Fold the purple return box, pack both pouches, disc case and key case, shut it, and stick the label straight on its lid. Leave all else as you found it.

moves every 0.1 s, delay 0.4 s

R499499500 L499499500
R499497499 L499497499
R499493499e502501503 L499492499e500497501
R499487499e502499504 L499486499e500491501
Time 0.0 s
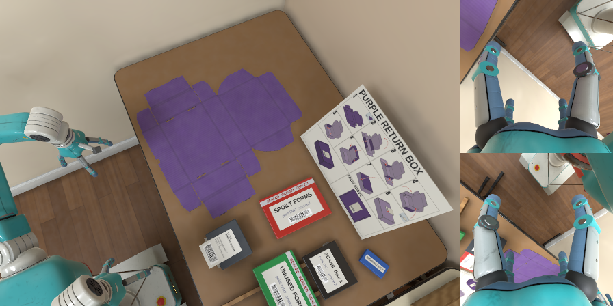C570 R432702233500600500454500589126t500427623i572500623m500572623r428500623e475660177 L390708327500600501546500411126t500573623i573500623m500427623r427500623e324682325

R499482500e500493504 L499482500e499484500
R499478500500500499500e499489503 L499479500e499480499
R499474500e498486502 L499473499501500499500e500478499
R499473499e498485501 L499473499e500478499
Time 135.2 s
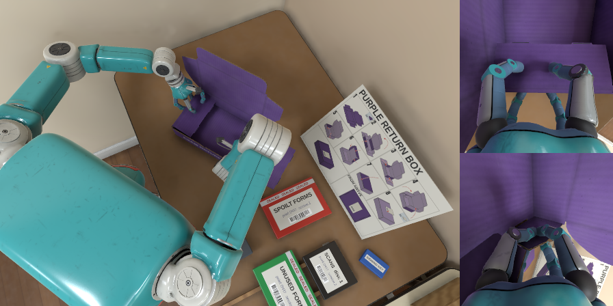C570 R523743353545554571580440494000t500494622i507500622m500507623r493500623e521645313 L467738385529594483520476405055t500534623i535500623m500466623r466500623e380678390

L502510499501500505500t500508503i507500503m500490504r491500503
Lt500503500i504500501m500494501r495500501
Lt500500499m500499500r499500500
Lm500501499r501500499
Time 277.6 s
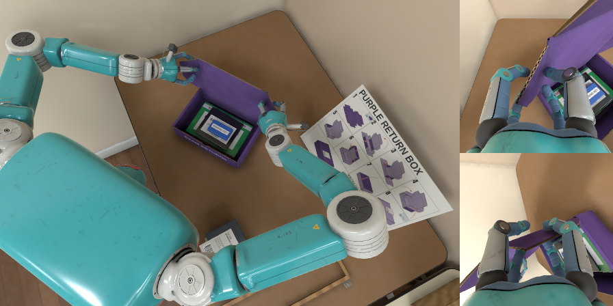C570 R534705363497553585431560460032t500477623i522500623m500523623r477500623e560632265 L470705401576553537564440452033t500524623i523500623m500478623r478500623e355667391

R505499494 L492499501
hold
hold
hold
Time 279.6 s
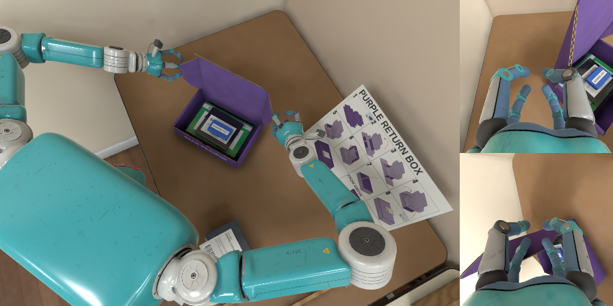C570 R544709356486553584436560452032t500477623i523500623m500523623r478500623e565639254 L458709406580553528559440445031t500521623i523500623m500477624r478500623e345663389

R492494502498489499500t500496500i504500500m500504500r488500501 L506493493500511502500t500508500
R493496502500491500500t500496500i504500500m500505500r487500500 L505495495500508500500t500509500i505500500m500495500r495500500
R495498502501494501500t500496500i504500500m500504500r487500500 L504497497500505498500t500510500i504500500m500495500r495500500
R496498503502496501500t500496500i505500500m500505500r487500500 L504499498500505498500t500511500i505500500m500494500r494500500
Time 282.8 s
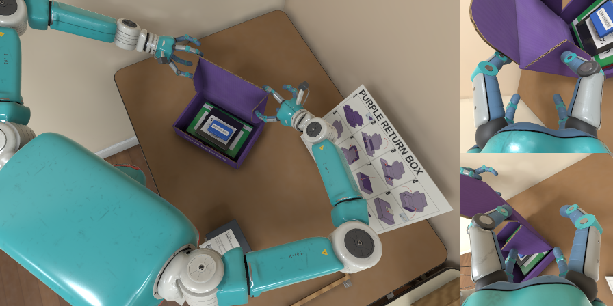C570 R536697367452548573549584477093t500446623i552500624m500553623r442500623e566657257 L472696404588548493479525406091t500554623i552500624m500449624r448500624e366631390

Rt500496500i508500500m500508500r496500500 Lt500505500i505500500m500493500r493500500
Rt500496500i507500500m500507500r495500500 Lt500505500i505500500m500495500r494500500
Rt500495500i508500500m500508500r492500500 Lt500507500i507500499m500493499r493500499
Rt500495499i507500499m500507499r490500499 Lt500508499r494500499
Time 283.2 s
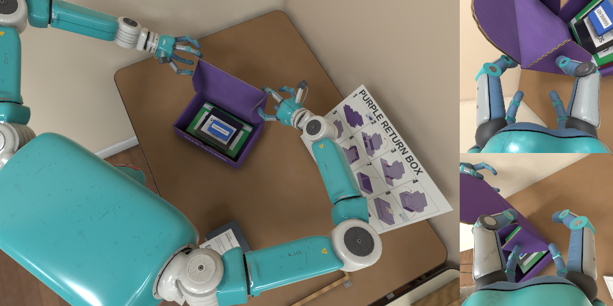C570 R535697367452549572550584477076t500453624i542500624m500542624r454500624e566657258 L472696404587549492477526406078t500547623i546500624m500456624r456500624e367630390

Rr491500499 Lt500507500m500496500
Rr492500500 Lt500506500i502500500m500498500
Ri501500500m500501500r494500500 Lt500504500
hold
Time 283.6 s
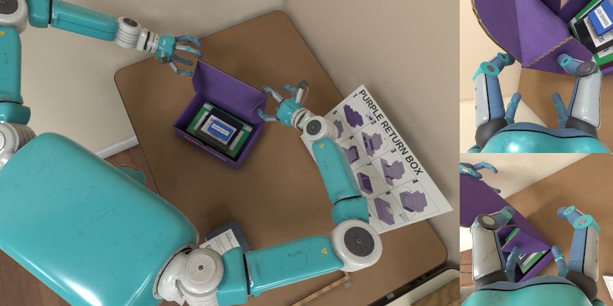C570 R535697367452549573550583477090t500448624i551500624m500551624r450500623e566657258 L472697404587549492477526406090t500551623i552500624m500448623r448500624e367630390

hold
Rr499500499 Lt500501500
Rr500500499e500507499
Rr501500500e500514497 Lt500500499
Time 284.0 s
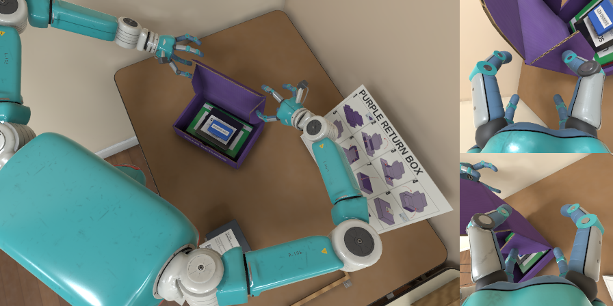C570 R535697367452549573550583477098t500444623i556500623m500556623r441500623e566657258 L472697404587549492477526406100t500558623i556500623m500444623r444500623e367630390

Re499520499 Lt500499500
Rr501500501e498523499
Rr501500500e498521497
Rr501500500e497522499
Re496524499
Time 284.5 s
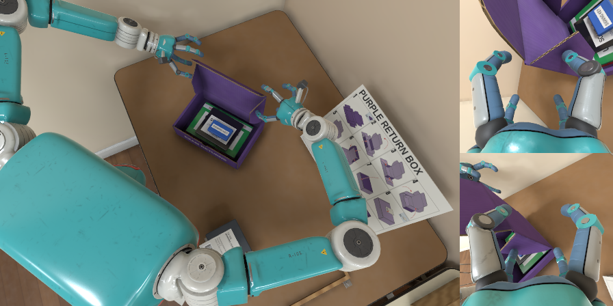C570 R535697367452549573550583477099t500444623i556500623m500556623r441500622e566660257 L472697404587549492477526406100t500558623i556500623m500444623r444500623e367630390

Rr501500501e495523500
hold
hold
R497500496503500499500t500501500i499500500m500499500r501500500 L498500495502500498500t500499500i499500500r501500500
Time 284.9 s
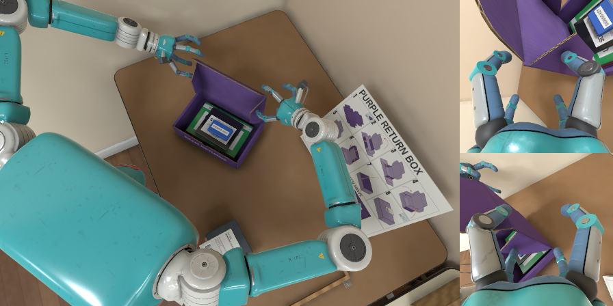C570 R535697367452549572550583477099t500444623i556500623m500556623r443500623e565669257 L472696403587549492477526406098t500556623i556500623m500444623r444500623e367630390

R493501491506499498500t500502500i498500500m500498500r503500500 L496502490504501496500m500501500
R489503485510497496500t500504501i493500501m500493501r506500501 L492504483507503493500t500494500i491500500m500510500r510500500
R486504481514496495500t500509500i486500500m500486500r512500500 L489505478511504491500t500488500i481500500m500520500r520500500
R485506480516495495500t500515500i479500499m500479499r520500499 L488506478513505490500t500482499i472500497m500528497r528500497
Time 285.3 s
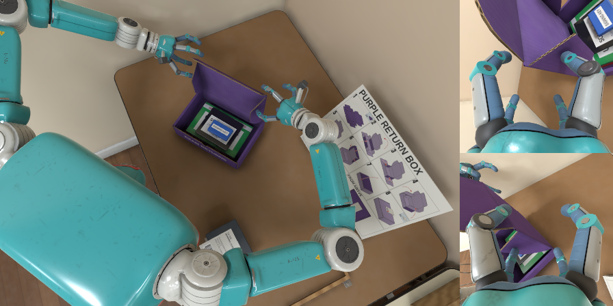C570 R535697367452549572550584477099t500444623i556500623m500556623r444500623e563675257 L472696403587549492477526406098t500556623i556500623m500444623r444500623e367630390

R486507481516494494500t500515499i481500498m500481498r521500498 L488508479513506490500t500487499i479500498m500516498r516500498
R487508482516493494500t500507499i494500499m500494499r510500499 L489511480513507490500t500498500i491500499m500501500r501500500
R487509483516493494500t500499500i505500500m500505500r499500500 L490512481513508490500t500494500i487500498m500504500r503500500e481540493
R488511485515492494500t500495500i510500501m500510501r494500501 L492513482513508490500t500508501i505500501m500488502r488500502e486533493
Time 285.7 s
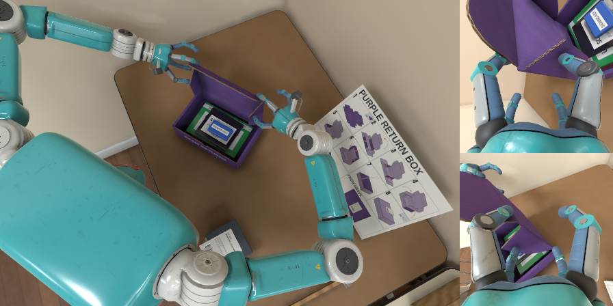C570 R531698362451541577555583491089t500447623i549500623m500549624r448500624e563679249 L470698397591540493477538410083t500550623i551500623m500453623r453500623e356643391

R488512487514491494500t500494501i510500501m500510501r492500501 L493514483513509490500t500510501i508500501m500487501r487500501e494524495
R488513487514490493500t500495501i508500501m500508501r491500501 L494515483514510491500i511500501m500485501r486500501
R488513488514490492500t500496500i507500500m500507500r489500500 L495514483514510492500t500507500i509500500m500491500r491500500
R489513489512490492500t500495500i508500500m500508500r486500500 L496514485513510494500t500505500m500494500r494500500e505505501
